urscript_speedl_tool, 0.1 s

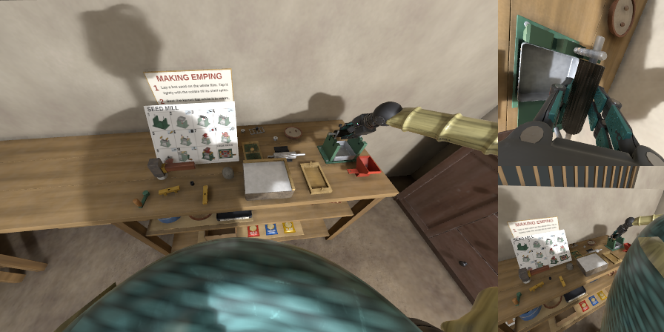R 497 538 671, -5 82 57, -8 -57 82, 37. Camera 675, 0 77 64, 100 0 0

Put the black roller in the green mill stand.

speedl(in_tool([0.000, -0.009, 0.009, 0.00, 0.00, 0.00]), a=5)
rq_move(193)
